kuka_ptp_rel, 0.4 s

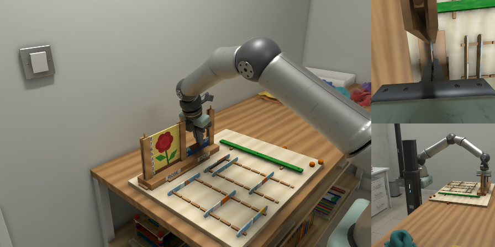R joints 81 54 -25 71 5 55 -100, -80 -642 80, -28 0 -96, -2 100 0, 3. Torso joints 486. Base. Camera 667 26 593, -65 -64 -40, -70 72 -2

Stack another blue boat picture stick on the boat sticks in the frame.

GRIP(19.8)
